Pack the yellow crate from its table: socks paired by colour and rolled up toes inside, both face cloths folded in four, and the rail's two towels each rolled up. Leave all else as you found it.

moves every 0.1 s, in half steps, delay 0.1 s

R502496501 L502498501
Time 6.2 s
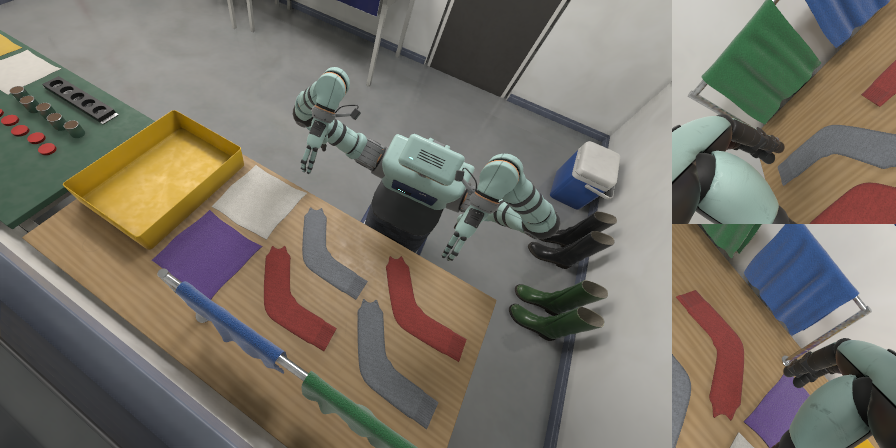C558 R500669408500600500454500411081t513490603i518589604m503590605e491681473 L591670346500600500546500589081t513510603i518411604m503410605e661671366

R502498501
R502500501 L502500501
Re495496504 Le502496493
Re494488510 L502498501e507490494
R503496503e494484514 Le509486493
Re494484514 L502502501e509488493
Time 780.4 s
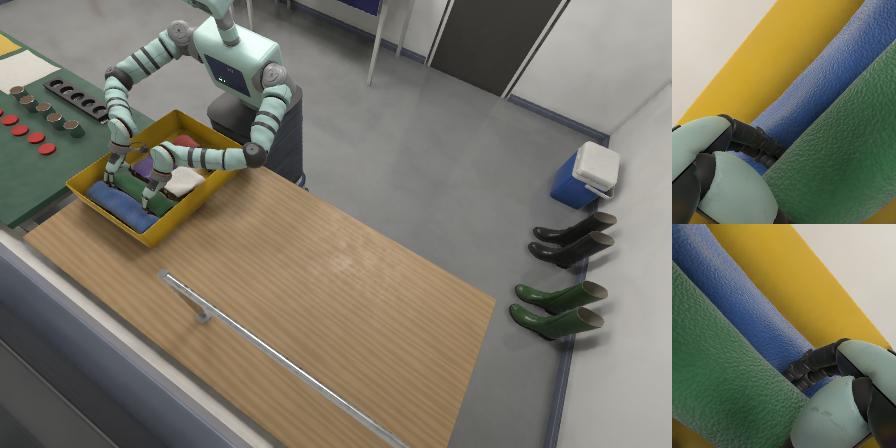C558 R320748439498600497447496416073t512496604i518582605m503582606e305705530 L358748415498600497554504584075t513504605i518417606m503417605e447705443

R500484500i500503500e501488496 L500484500i500498500
R501480502t500498500 L502480501m500499500
R503476503m500501500 L503476503
R502472501 L501472504
R501468502m500501500 L501468502m500499500
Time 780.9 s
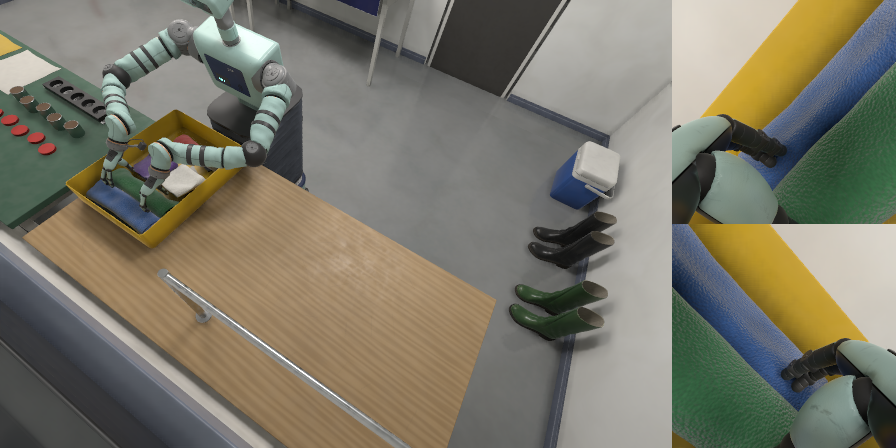C558 R320744439498600497447496416079t513493604i518585605m503584606e305703530 L358744415498600497554504584079t513506605i518415606m503415605e447704443

R501464502 L502464499
R501462502i500501500 L502462501t500501500i500499500
R502462501 L502462501
R503462503t500499500m500501500 L501462504m500499500e495476495
R504460507498500501500 L504460507498500501500
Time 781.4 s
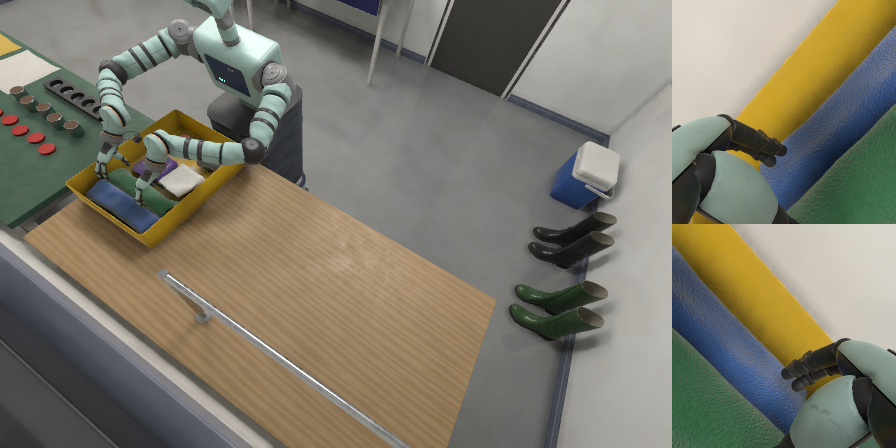C558 R320734439498600497447496416080t512493604i518586605m503585606e304698529 L358734415498600497554504584080t513507604i518415606m503414605e447698441

R507458510496500501500t500499500i499501500m500502500 L507458510496500501500t500501500i500498500m500499500
R508454514497500503500 L510456514496500501500
R511454516t500499500 L511454518m500499500
R514456519498500501500 L511456518499500502500
R514460521496500501500i500501500 L512460520497500503500t500501500i500499500m500499500
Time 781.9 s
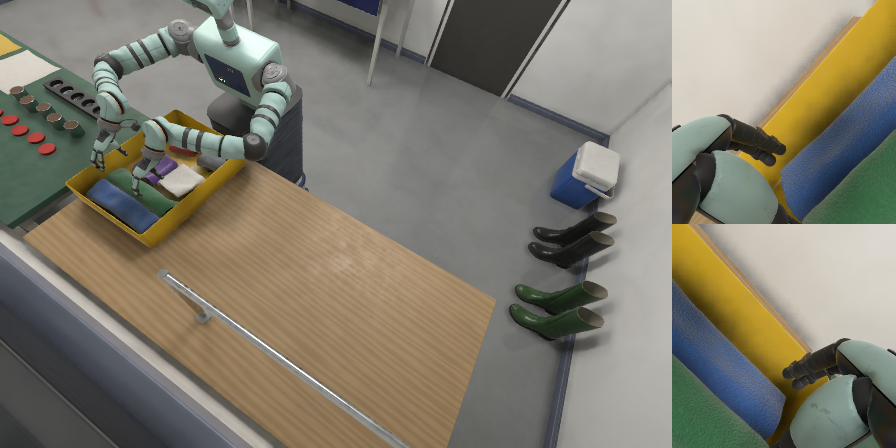C558 R323723442496600494447493416081t512491604i517587605m503587606e302692530 L360723418496600494553507584081t513508604i518413605m503413605e449692440

R512464521 L514462521
R515466523m500501500 L515464523498500501500m500499500
R517468524501500502500t500499500 L518468526
R518470528 L521470529t500501500m500499500
R522470533500500500500 L522472533i500499500
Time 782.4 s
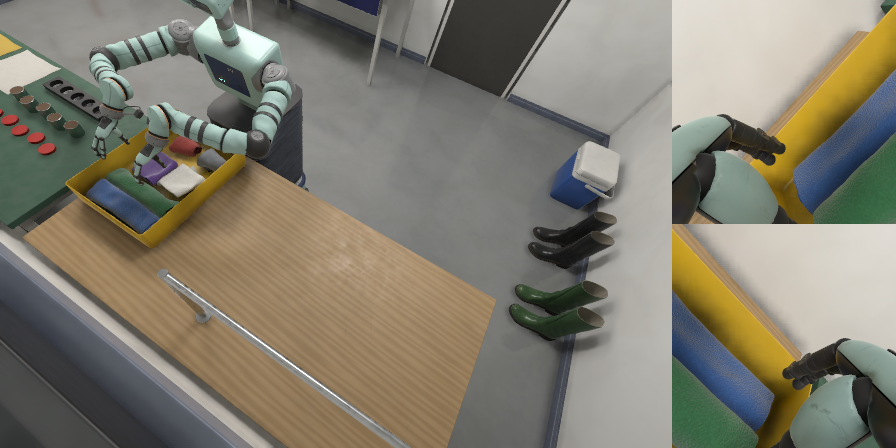C558 R326715448495600493447491416081t512491604i517587605m503588606e300689532 L364715423495600492553509584081t513509604i518412605m503412605e452688439

R525470537m501501500 L523472537
R526472540500500500500 L526472540500500500500
R529474544t500499500 L529472544m500499500
R532474547500500500500 L530474546
R533476549i500502500 L533476549t500501500
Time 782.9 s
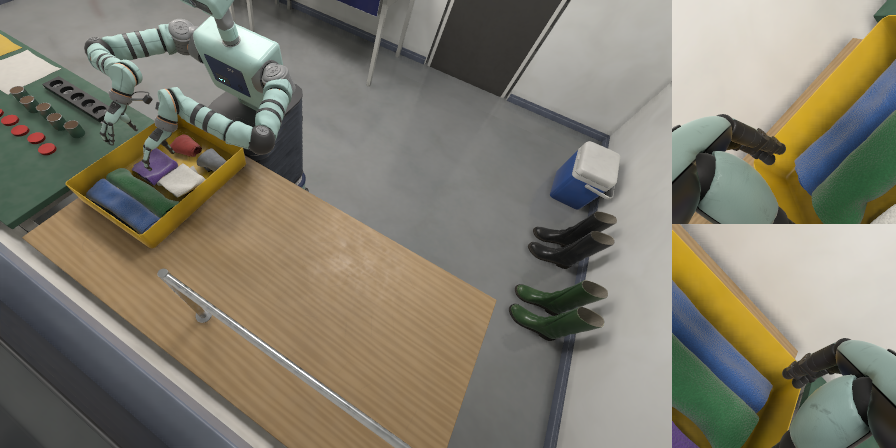C558 R333708458495600492447490416081t512490603i517587605m504589606e298682536 L371708434495599491553510584081t512510603i518413605m503411605e456683438

R534478553 L536478552
R536480552m500501500 L536480552500500500500
R535482550500500500500 L533482551i500498499
R529486544i500501500 L527486544
R522490535 L522490535
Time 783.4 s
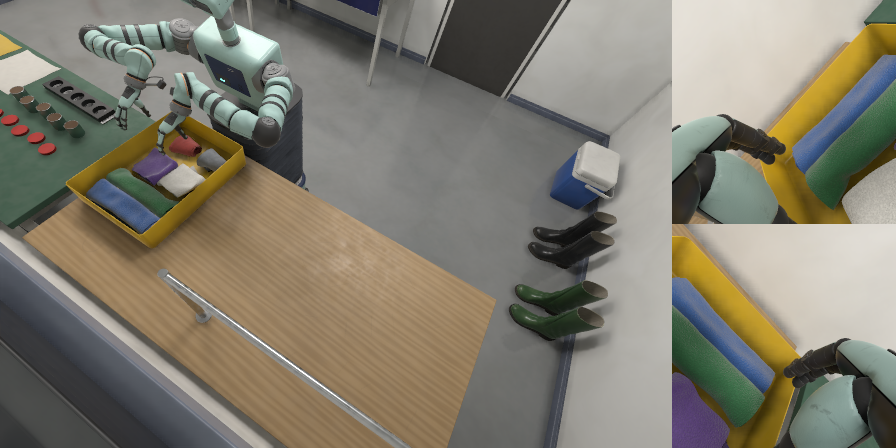C558 R341703472494599490447489416081t512490603i517588604m504589606e296674539 L379703448494599491553511584081t512510603i518413605m503411605e461674439

R515492523 L515492525
R509496510 L508496512
hold
hold
hold
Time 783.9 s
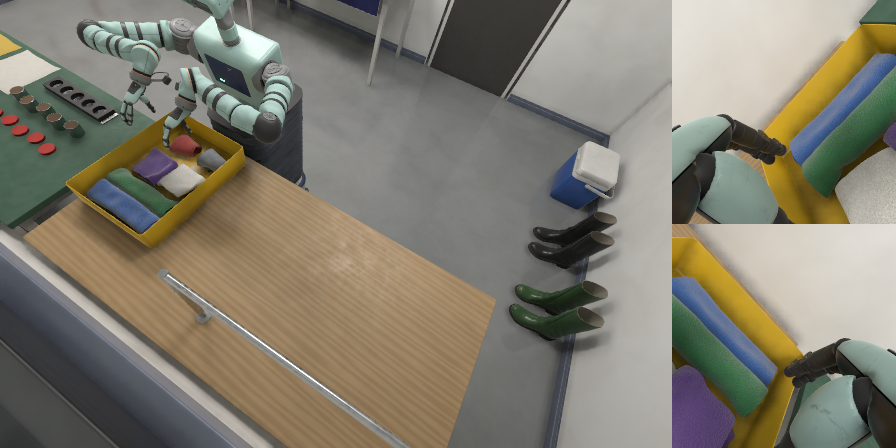C558 R344703476495599491447490416081t512490603i517589604m504589606e296670540 L382703452495599491553510584081t512510603i518414605m503411605e462671439

R501496504
hold
hold
hold
hold
hold
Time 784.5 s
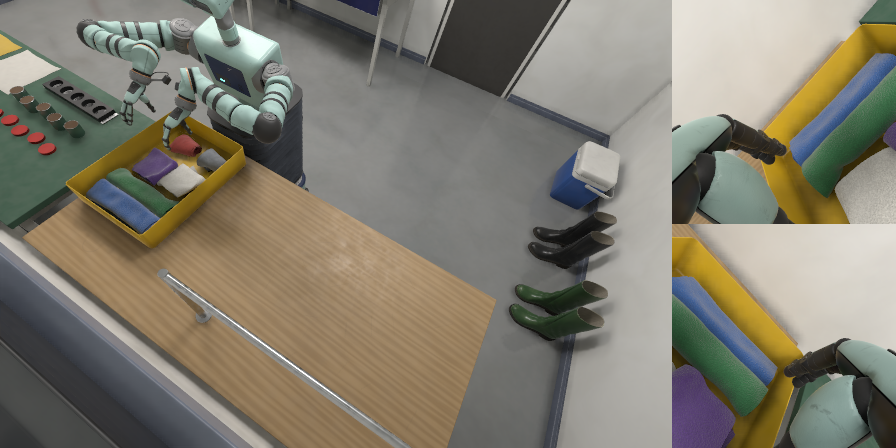C558 R344703476495599491447490416081t512490603i517589604m504589606e296670540 L382703452495599491553510584081t512510603i518414605m503411605e462670439

hold
hold
hold
hold
hold
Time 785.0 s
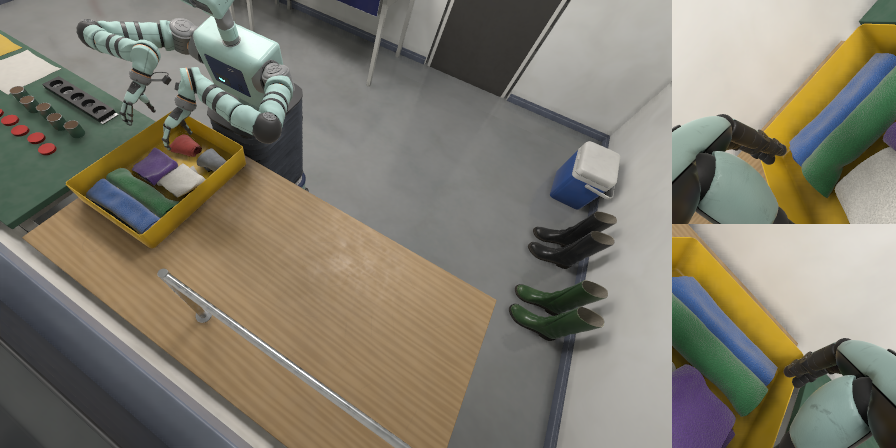C558 R344703476495599491447490416081t512490603i517589604m504589606e296670540 L382703452495599492553510584081t512510603i518414605m503411605e462670439

done
